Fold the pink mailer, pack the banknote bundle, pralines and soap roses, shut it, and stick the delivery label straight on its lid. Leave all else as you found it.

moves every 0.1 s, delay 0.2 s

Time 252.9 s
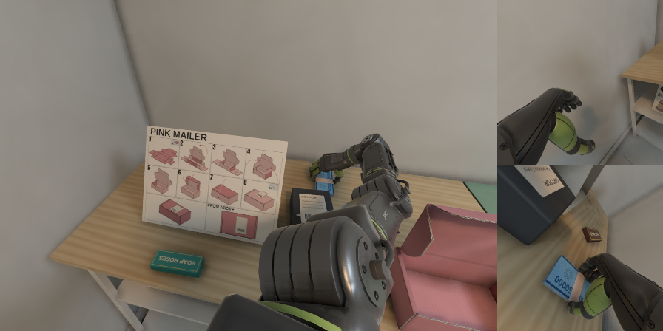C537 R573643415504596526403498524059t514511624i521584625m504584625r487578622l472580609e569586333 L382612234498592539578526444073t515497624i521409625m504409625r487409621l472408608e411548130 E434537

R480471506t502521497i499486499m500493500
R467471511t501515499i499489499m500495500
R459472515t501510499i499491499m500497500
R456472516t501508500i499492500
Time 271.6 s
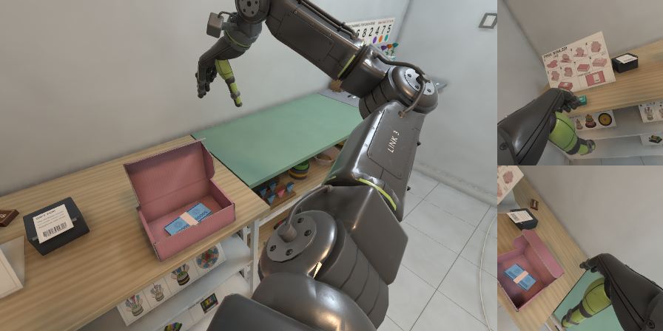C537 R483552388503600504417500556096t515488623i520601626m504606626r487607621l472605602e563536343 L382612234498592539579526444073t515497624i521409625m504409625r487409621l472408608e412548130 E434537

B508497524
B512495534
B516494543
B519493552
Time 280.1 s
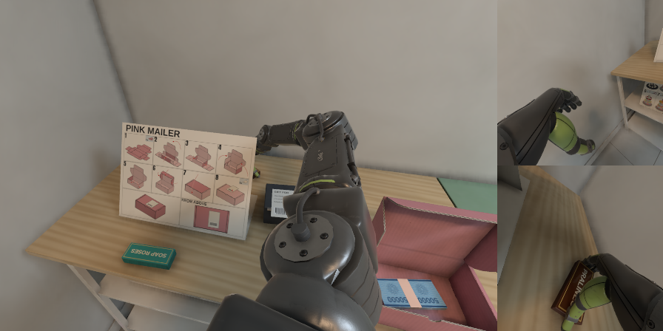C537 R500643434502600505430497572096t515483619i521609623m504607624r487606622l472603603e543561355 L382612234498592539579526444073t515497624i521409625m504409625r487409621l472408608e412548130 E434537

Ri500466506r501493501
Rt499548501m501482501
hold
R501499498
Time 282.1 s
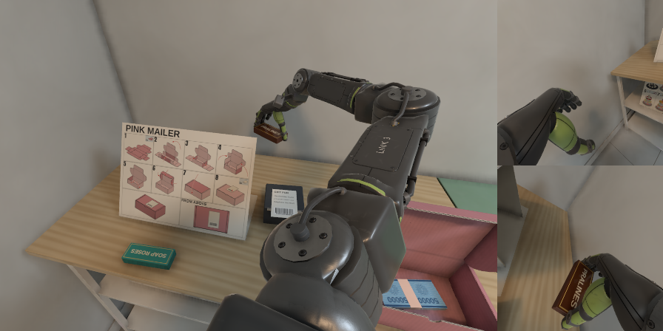C537 R521595428501600506428497569096t514486622i521610622m504608625r488608621l472598606e567543340 L382612234498592539579526444073t515497624i521409625m504409625r487409621l472408608e412548130 E434537

R491449489500497500500
R485453484500497500500
R476463477500496500500t499510502i500484505r500496501
R468471470500495500500
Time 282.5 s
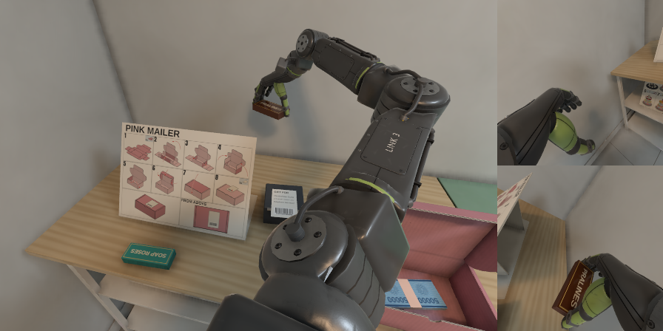C537 R519573425501600506426497567096t514487622i521611622m504608625r488608621l472598606e567539340 L382612234498592539578526444073t515497624i521409625m504409625r487409621l472408608e412548130 E434537

R464479467500495500500
R462483466500495500500m500490501r500497501e500490496
R462486465500495500500r500496501
R462486465499494501500
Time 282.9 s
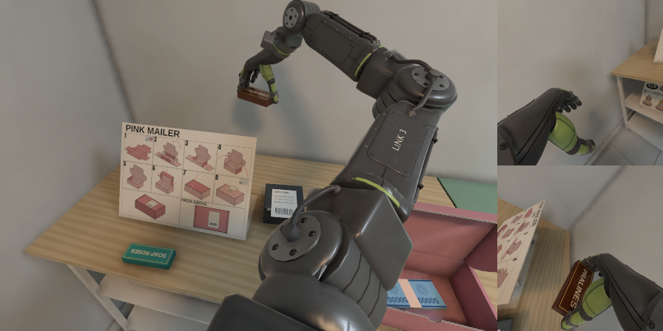C537 R506560414501600506422497562096t515486622i521610622m504607625r488607621l472598606e567535339 L382612234498592539579526444073t515497624i521409625m504409625r487409621l472408608e412548130 E434537

R462486465499494501500
R463487467500495500500
R469489471500496500500
R476490477500497501500
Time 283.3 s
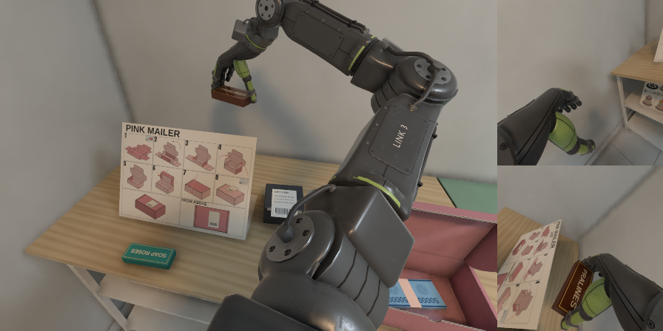C537 R490554399501600506417497555096t515485622i521610623m504607625r488607621l472598606e565532340 L382612234498592539579526444073t515497624i521409625m504409625r487409621l472408608e412548130 E434537

R487494487500498501500
R496497495
hold
hold
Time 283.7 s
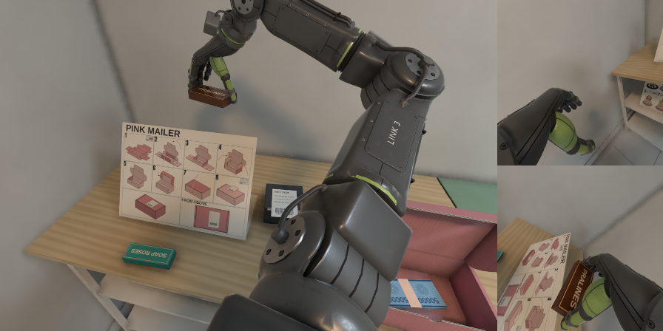C537 R479551390501600507414497551096t515485622i521610623m504607625r488606621l472598606e561530342 L382612234498592539579526444073t515497624i521409625m504409625r487409621l472408608e412548130 E434537

hold
B499499496
B497498490
B494497482
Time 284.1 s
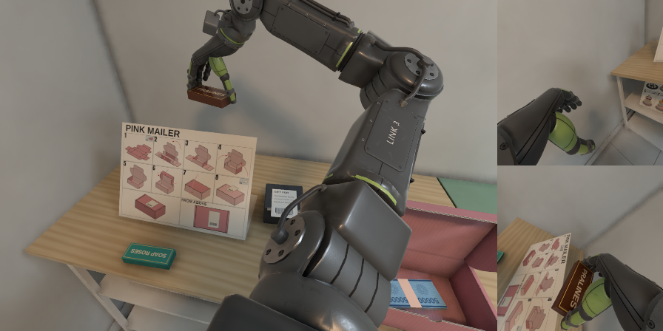C537 R479551390500600506414497551096t515485622i521610623m504607625r488606621l472598606e561531342 L382612234498592539578526444073t515497624i521409625m504409625r487409621l472408608e412548130 E434537

B491495474
Rt497510502i499486505 B489493466
B487492459
B484492453
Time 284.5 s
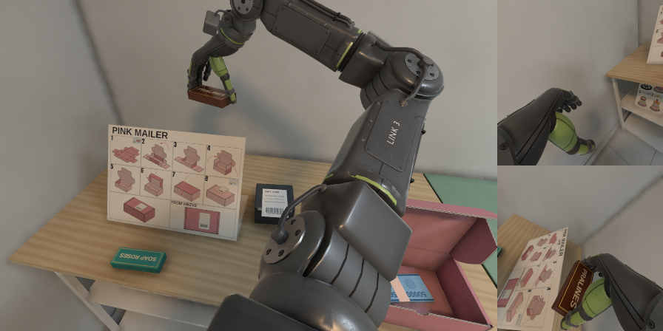C537 R479551390501600506414497551096t515485622i521610623m504607625r488606621l472598606e562531342 L382612234498592539579525444073t515497624i521409625m504409625r487409621l472408608e413548130 E434537

Rt498510502m501492501 B482491447
Rt499507501i500489504m501493501r500498501 B480490442
Rt499506501i500490504m501494501 B479488436
Rt500504501i500491503 B477488431
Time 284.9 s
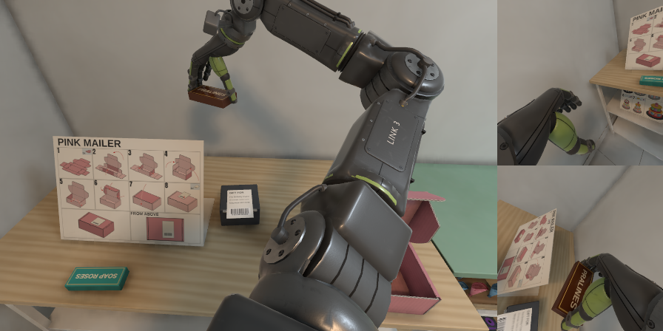C537 R479551390500600506414497551096t514484622i521609623m504606625r488606622l472598606e562531341 L382612234498592539579526444073t515497624i521409625m504409625r487409621l472408608e412548130 E434537

Rt499516503i499486504m501492501 B476487427
Rt500534505i499478506m500488501r500497501 B474487424
R501498498t501550502i499471505m500484500r500495501 B473486421
Ri499470505m500483500 B472486418
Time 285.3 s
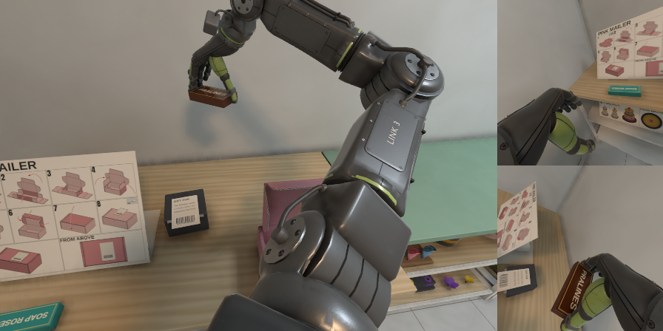C537 R479551390500600506414497551096t515483621i521608623m505604626r488605622l472598606e562531341 L382612234498592539578526444073t515497624i521409625m504409625r487409621l472408608e412548130 E434537

Rt501548501r500494501 B472486417
Ri499467506m501480501r500492502 B472486417
Rt499537502i499472506m501483501r500493502 B472486416
Rt497527503i500476506m501485502r500494501 B473486417
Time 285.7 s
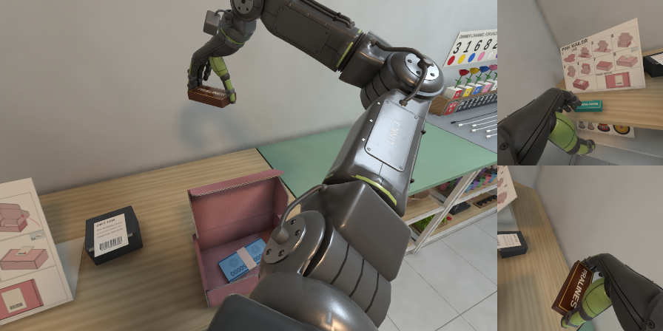C537 R479551390500600506414497551096t516488623i521610623m504607625r487607622l472598606e561531341 L382612234498592539578526444073t515497624i521409625m504409625r487409621l472408608e412548129 E434537

Rt496517502i500480505m501487501 B473486419
Rt495514502i500482505m501488501r501495501 B473486421
Rt495513502i500483505m501487501 B474487423
B476487427
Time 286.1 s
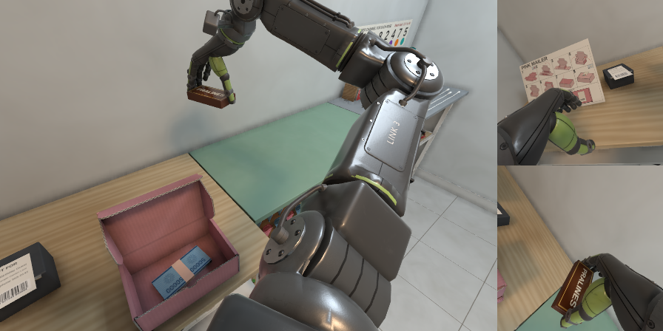C537 R479551390500600506414497551096t517487622i521610622m504608625r487607621l472598606e561531341 L382612234498592539579526444073t515497624i521409625m504409625r487409621l472408608e412548129 E434537

Rt496514502i500482505 B477488431
B478489436
B480490441
Rt497513502i499484505 B483490447
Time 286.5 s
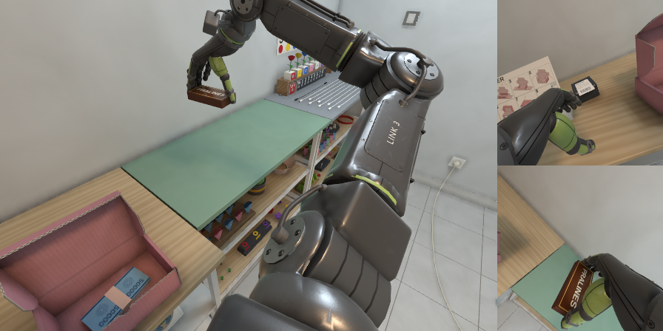C537 R479551390500600506414497551096t515486622i521610622m505607625r488607621l472598606e561531341 L382612234498592539579526444073t515497624i521409625m504409625r487409621l472408608e412548129 E434537

B485491454
B487493460
Rt497512502m500488502 B489494467
Rt497510502i500485505r500496501 B492495474
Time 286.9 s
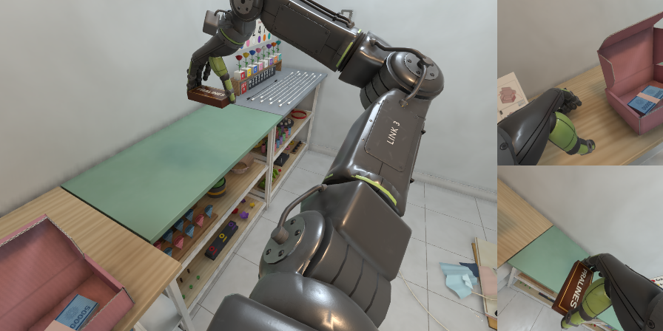C537 R479551390500600506414497551096t515486622i521610622m505607625r488607621l472598606e561531341 L382612234498592539579526444073t515497624i521409625m504409625r487409621l472408608e411548130 E434537

Rt497509502 B494497482
Ri500486504m500490501r500495501 B496498489
Rt498508502i499489504m500492501r500497501
Ri499491503m500494501
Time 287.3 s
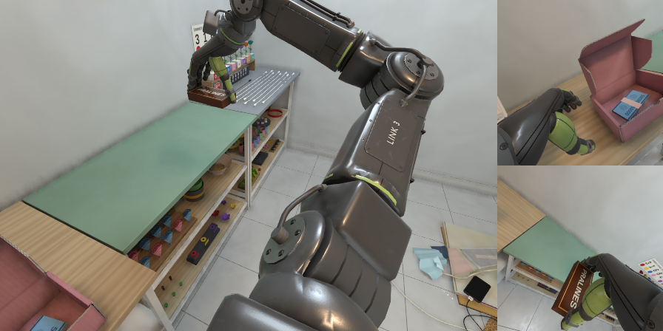C537 R479551390500600506414497551096t515485622i522609623m505606625r488606622l472598606e561531341 L382612234498592539578526444073t515497624i521409625m504409625r487409621l472408608e411548130 E434537

Rt500517504i499488504m500493501r500498501
Rt500534505i499480505m500488501r500496501
Rt501550502i499472505m500483500r500494501
Rt501549502i499471505
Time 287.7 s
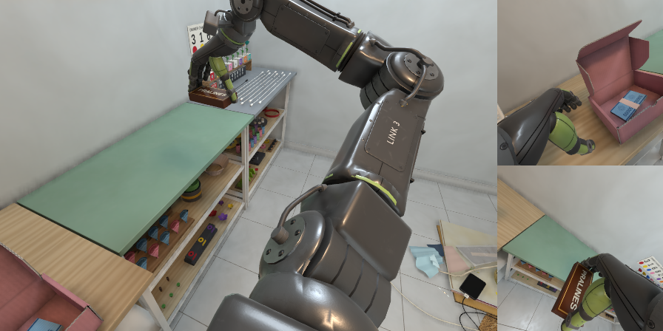C537 R479551390500600506414497551096t514483621i521607624m504605626r488605622l472598606e561531342 L382612234498592539579526444073t515497624i521409625m504409625r487409621l472408608e412548130 E434537

Rt501542503i499473506m501483501
Rt499530503i499476506m501485501
Rt498520503i500480505m501487501r500493502
Rt497515503i500483505m501489501r500494502
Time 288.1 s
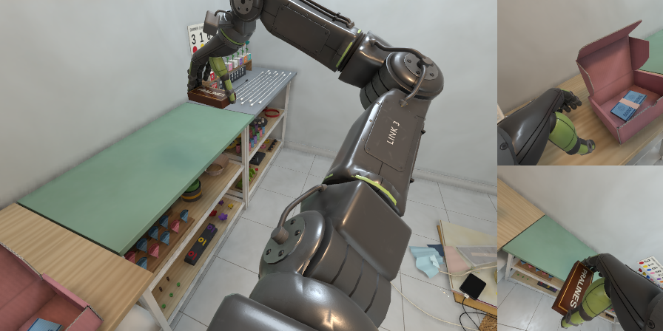C537 R479551390500600506414497551096t516487622i521610623m504607625r487607621l472598606e561531342 L382612234498592539579526444073t515497624i521409625m504409625r487409621l472408608e412548130 E434537

Ri500484505 E504501
Rm500489501r500496501 E519502
Ri499486504r500498501 E545505
Ri499487504m500491501 E576509
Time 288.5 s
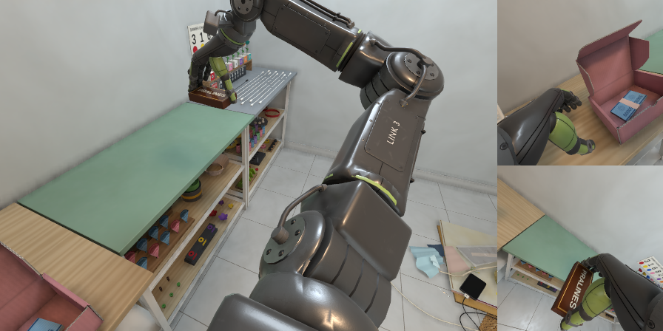C537 R479551390500600506414497552096t515484621i521608623m504606625r487605622l472598606e562531341 L382612235498592539578526443073t515497624i521409625m504409625r487409621l472408608e412548130 E434537

E607513
E632516
E649518
E657519
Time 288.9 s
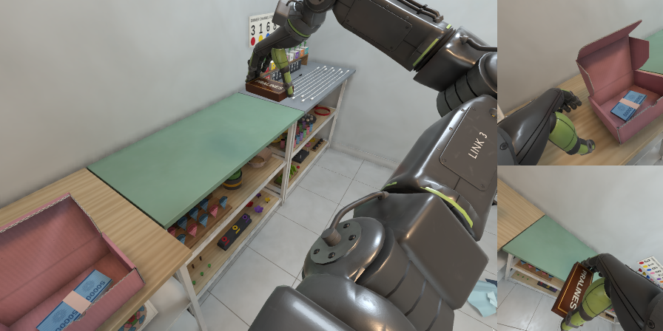C539 R524550390502600506432497573096t515484621i521608623m504605625r487606622l472598606e590530321 L388611267509592538560526424073t515497624i521409625m504409625r487409621l472408608e388547158 E450539

E654519
E642517
E621514
E593511
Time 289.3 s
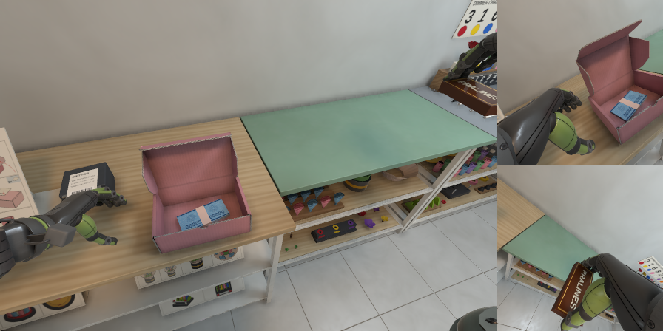C543 R618548343505600503490497599096t515484621i521608623m504605625r487606623l472598606e628528248 L435609328531592525501526403073t515497624i521409625m504409625r487409621l472408608e369546242 E488544

E559507
hold
hold
hold
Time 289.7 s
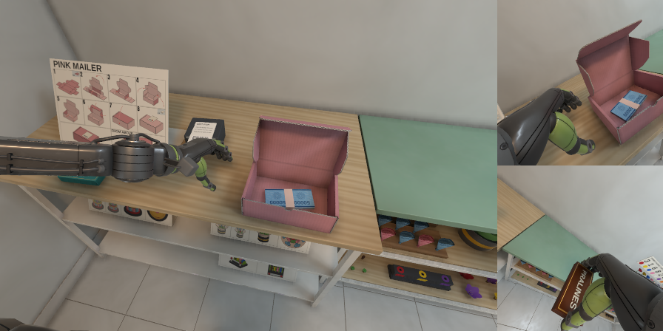C547 R656547280506600501535497594096t515484621i521608623m504605625r487606623l472598606e624527191 L485608347538592509459526413073t515497624i521409625m504409625r487409621l472408608e388545299 E514547

hold
hold
hold
R488505504500496499500
R475513509500492498500t499515503i500489504m501492501
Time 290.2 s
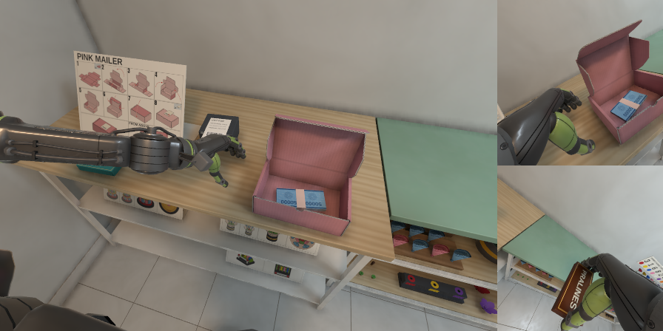C547 R658547274506600501539497592096t515484621i521608623m504605625r487606623l472598606e622527186 L490608348539592507455526414073t515497624i521409625m504409625r487409621l472408608e391544304 E516547

R465519513499488498500t499512503i500491503
R459522516499486498500t499510502m501493501r500498500
R456524517500485498500t499509502i499491503
R454524517500484498500t498508501
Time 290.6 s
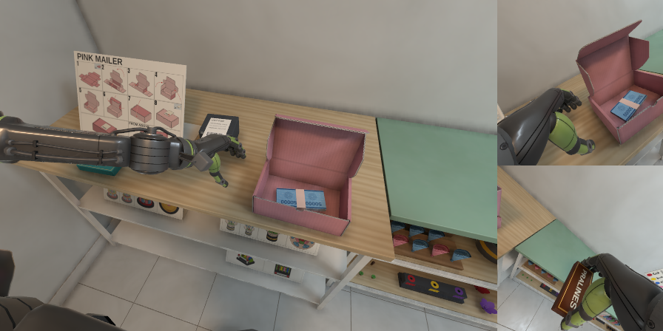C547 R647554279509600501526497597096t515485622i521609623m504606626r487606622l472598606e622529185 L490608348539592507455526414073t515497624i521409625m504409625r487409621l472408608e391544304 E516547

R453522516500484498500t498506501
R453521516500484498500t498505501i500491503m500493501
R453519516500484498500t498516503i500486504m500489500r501497501
R452519515501484498500t499534504i499478505m500486500r501495501
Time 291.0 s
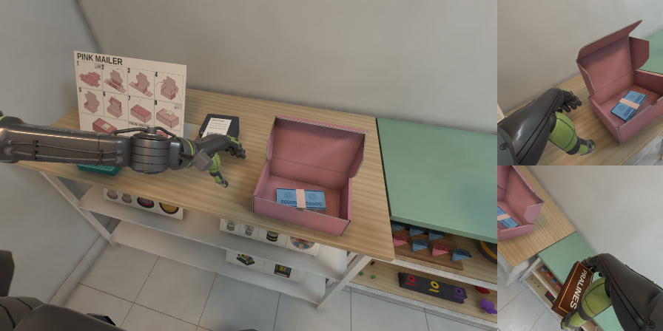C547 R628565286512599503502497600096t515485621i521609623m504606626r487606622l472598606e624533187 L490608348539592507455526414073t515497624i521409625m504409625r487409621l472408608e391544304 E516547

R452519515501484498500t500548502i499472506m500482501r501494501
R453520515500484498500t500548502i499471506r500493502
R454520515500485499500t500547501m501480501r500492502
R454519516501485499500
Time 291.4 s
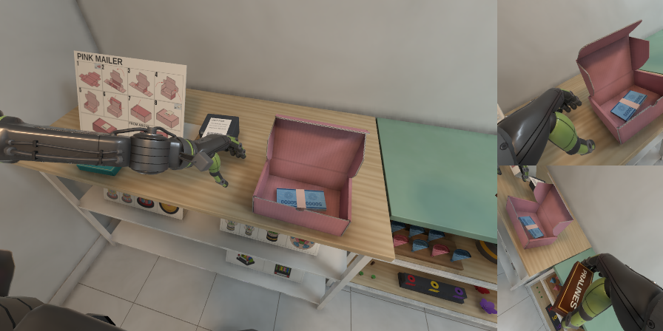C547 R608574293514599506478497597096t515487622i521608623m504606625r488606622l472598606e630543196 L490608348539592507455526414073t515497624i521409625m504409625r487409621l472408608e391544304 E516547

R453518517501484498500t499543502i499472506m501482501r500493501
R453519518500485498500t498533503i499477506m501485501r500494501
R456521521500488499500t497524503i500482505m501487501r501495501
R460522525500490500500t497515503i500487504m501490501r501496501
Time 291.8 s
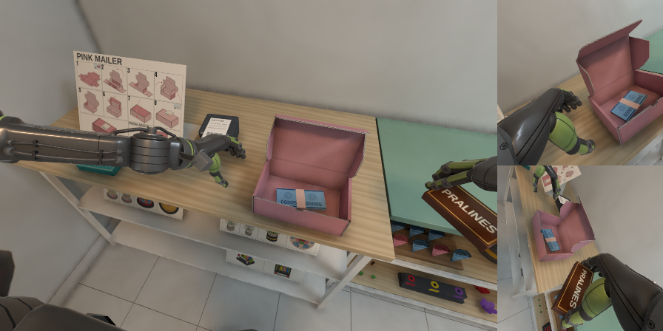C547 R587583301515598510455497589096t516486622i521608623m504606626r487606622l472598606e632568218 L490608348539592507455526414073t515497624i521409625m504409625r487409621l472408608e391544303 E516547

R463523529500492501500t496513503i500488504m501491501
R464523530500493501500t496511502i500489504r500496501
R465523530500493501500i500491503r500497501
R465524530501493501500t499525504i499485504m501488500r500496501
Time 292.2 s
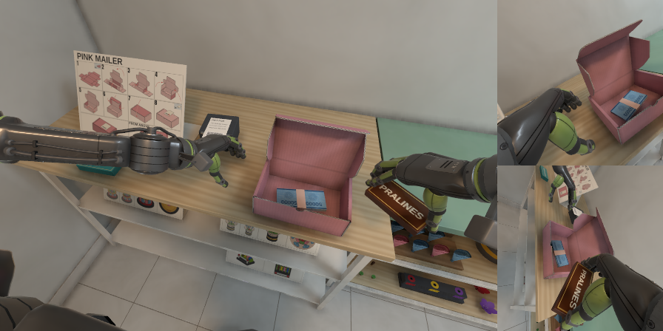C547 R570593313513599511443498582096t514484621i521608623m504606626r488606622l472598606e626580239 L490608348539592507455526414073t515497624i521409625m504409625r487409621l472408608e391544303 E516547

R465524530501493501500t500530504i499481505m501486501r500494501
R465523530500493501500t499522504i499484505m500488501r500495501
R466523531500493501500t499516503i499486504m500489501
R467523530501494501500t498513502i499487504m500490501
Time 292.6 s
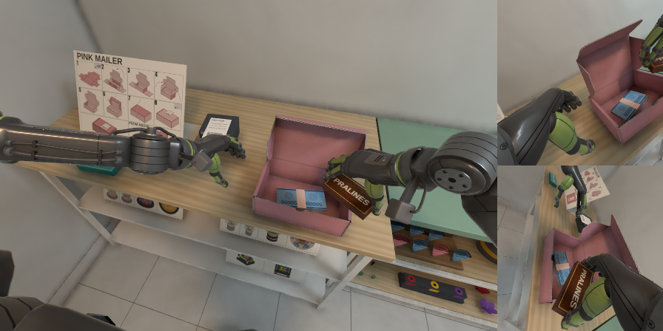C547 R555604327511599512434498575096t515486622i521609623m504607625r488607622l472598606e615589254 L490608348539592507455526414073t515497624i521409625m504409625r487409621l472408608e391544303 E516547

R472520525501495501500t498511502i500489504m501491501
R478515519501496501500t498509502i500490504
R489508511501497500500t497507501m501491501
Rt497506501i500491503r500496501
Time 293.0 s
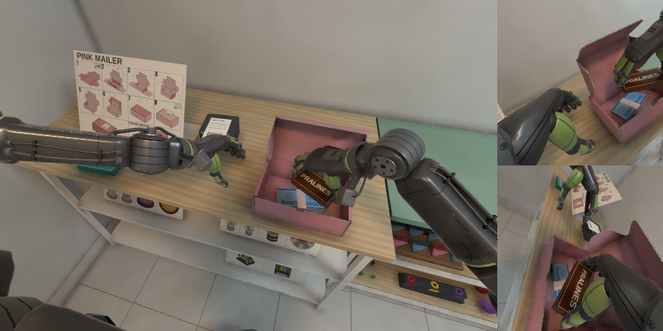C547 R541614339509599513428498569096t516486622i521609623m504607625r488607621l472598606e604594265 L490608347539592507455526414073t515497624i521409625m504409625r487409621l472408608e392544303 E516547

hold
Rt498506501m500492501
Rt498510502i499490503m500491501
Rt498525504i499483505m500486501r500494502
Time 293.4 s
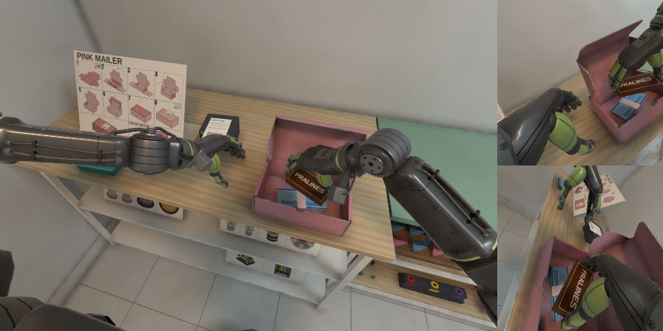C547 R539615341509599513426498568096t515485622i521608623m504606625r488606622l472598606e601594267 L490608347539592507455526414073t515497624i521409625m504409625r487409621l472408608e392544303 E516547

Rt499543503i499474506m501481501r500492502
R503499498t500547502i499471506m501480501r500492502
Rt500547501
hold
Rt499545501i499473505m501482500
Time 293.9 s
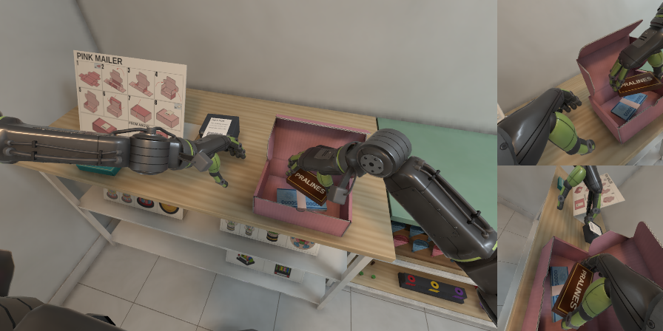C547 R540615341509599513427498568096t515486622i521607624m504605626r488605622l472598606e601594267 L490608348539592507455526414073t515497624i521409625m504409625r487409621l472408608e392544303 E516547

Rt498535503i500477506m501484501r500493502
R500503500t497524503i500482505m501486501r500494501
R501514501t496514502i500486504m501489501r501495501
R502525502t496505501i500491503m501492501r501497501
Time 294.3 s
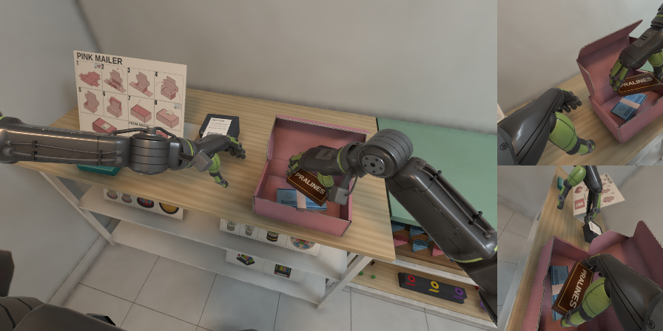C547 R540615341509599513427498568096t516488623i521609623m504607625r487606622l472598606e601594266 L490608348539592507455526414073t515497624i521409625m504409625r487409621l472408608e392544303 E516547

R502530502500501500500t497503500i500492503m501493501
R501529502t498502500r500498501
R501524501i500493502
R501517500t499512503i499490503m500491500r499498500
